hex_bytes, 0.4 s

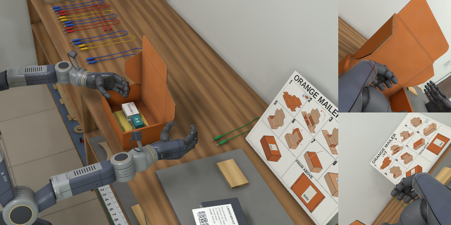R 80 964 1047, 31 0 95, 95 0 -31, 52, tips 15 13 125, 21 80 126, 4 81 126, -12 81 122, -28 83 110. L -142 995 1251, 52 5 -85, -85 3 -52, 52, tips 15 -13 124, 21 -80 125, 4 -80 125, -12 -81 121, -27 -83 109. Base. Camera 1925, 3 65 76, 100 -4 0

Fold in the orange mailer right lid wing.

7DD878AA594080680673C8008008008008008008008008008008008008008008007FA7F7803800800800747800800800800800800800800800800800800800800800800800800
